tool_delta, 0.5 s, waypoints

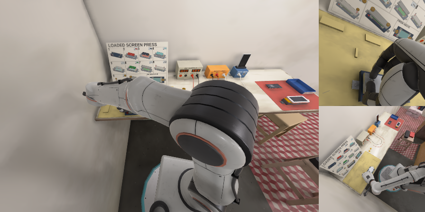R -213 551 434, 0 100 1, 34 0 94, 0, tips 25 51 155, 27 80 156, 9 63 93, -14 60 83, -31 58 75. Base. Camera 588, 0 78 63, 100 0 0

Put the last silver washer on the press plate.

R500500472500500500508t500492500i499509500m500499505r500498504l501498503 B500500500
